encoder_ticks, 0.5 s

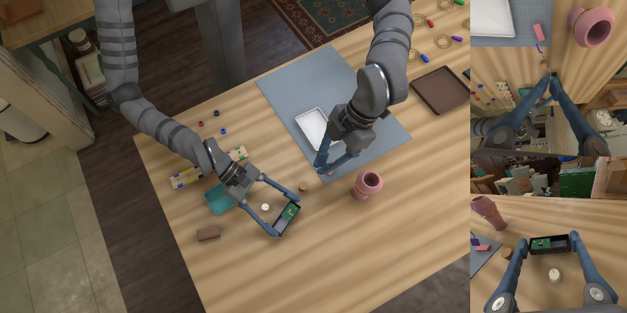R joints 28 24 -37 88 -154 39 -11, 701 -79 39, 75 50 -42, 56 -83 0, 93. L joints 64 20 -54 78 -144 105 101, 647 45 137, 14 -38 -92, 99 -1 15, 4. Camera 857 -193 858, -40 6 -91, 36 93 -9
2370,2317,1626,3053,299,2486,1920,93,2778,2280,1435,2933,413,3240,3194,4

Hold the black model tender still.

2352,2310,1627,3062,276,2488,1931,84,2870,2150,1351,2712,405,3129,3494,0
